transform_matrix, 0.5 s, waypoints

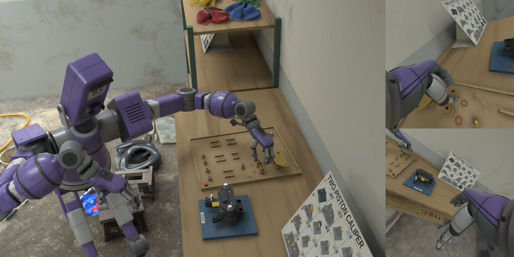R 481 -54 1089, 0 1 -100, 67 74 1, 96, tips 15 -12 123, 21 106 124, 4 106 125, -13 107 122. L 413 590 891, 10 -19 -98, -96 -26 -5, 30, tips 15 -24 125, 23 -69 126, 6 -69 126, -10 -40 66. Base. Camera 1479 -371 2014, -71 43 -55, 56 83 -7
right matrix: -0.739 0.674 0.001 0.481 0.674 0.739 0.007 -0.054 0.004 0.005 -1.000 1.089; gripper: 0.096; thumb: 0.015 -0.012 0.123; index: 0.021 0.106 0.124; middle: 0.004 0.106 0.125; ring: -0.013 0.107 0.122
left matrix: 0.242 -0.965 0.104 0.413 -0.947 -0.258 -0.189 0.590 0.209 -0.053 -0.976 0.891; gripper: 0.030; thumb: 0.015 -0.024 0.125; index: 0.023 -0.069 0.126; middle: 0.006 -0.069 0.126; ring: -0.010 -0.040 0.066
base: 0.000 0.000 0.000

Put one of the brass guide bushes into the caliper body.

right matrix: -0.739 0.674 0.000 0.481 0.674 0.739 0.007 -0.054 0.004 0.005 -1.000 1.089
left matrix: 0.240 -0.965 0.103 0.419 -0.948 -0.256 -0.187 0.591 0.207 -0.053 -0.977 0.864
